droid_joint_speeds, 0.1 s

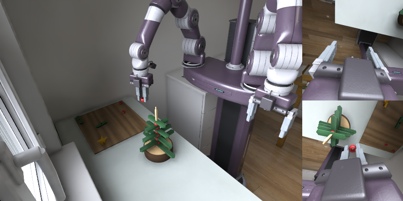R joints -9 25 10 105 -1 39 -19, 446 -131 1070, 1 -1 -100, 47 -88 1, 22. L joints 35 -3 19 124 0 40 -35, 282 347 1120, 0 0 -100, 0 -100 0, 94. Torso joints 805. Base. Camera 842 544 1529, -47 -71 -52, -81 58 -6

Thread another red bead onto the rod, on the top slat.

[-0.33, 0.06, -0.08, -0.19, -0.01, 0.22, 0.76, 0.85, 0.00, 0.00, 0.00, 0.00, 0.00, 0.00, 0.00, 0.00, 0.000, 0.000, 0.000, 0.00]
